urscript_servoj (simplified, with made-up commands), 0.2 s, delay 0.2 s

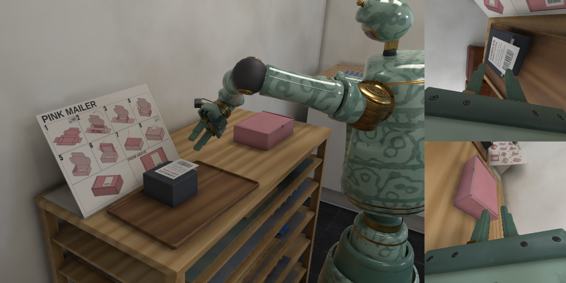R joints -13 65 16 120 147 -53 -130, 428 -273 142, 45 86 -22, 34 6 94, 22. L joints 119 36 -129 100 124 -143 110, 514 390 141, 7 86 -50, -4 -50 -87, 36. Torso joints 301. Base. Camera -126 1254 606, 51 -76 -39, -83 -56 2
right: servoj([-0.2263, 1.1364, 0.2775, 2.0863, 2.5661, -0.9186, -2.2681])
right: rq_move(205)
left: servoj([2.0827, 0.6257, -2.2552, 1.7534, 2.1582, -2.4973, 1.9213])
left: rq_move(172)
set_torso([0.301])
set_base([0.000, 0.000, 0.0000])

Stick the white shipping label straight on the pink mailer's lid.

right: servoj([-0.2284, 1.1346, 0.2770, 2.0864, 2.5651, -0.9187, -2.2703])
left: servoj([1.9413, 0.6301, -2.2100, 1.6809, 2.0526, -2.4681, 1.9175])
set_torso([0.302])
set_base([0.000, 0.000, -0.0001])
